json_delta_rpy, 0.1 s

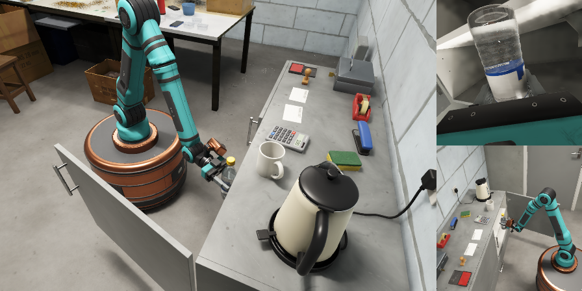R 741 297 673, 91 39 -9, -40 92 0, 58. Camera 1290 -22 1436, -68 31 -67, 39 92 3

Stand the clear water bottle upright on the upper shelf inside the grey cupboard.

{"arm": {"position": {"x": 16.7, "y": 7.8, "z": -0.2}, "grip": 0.49}}
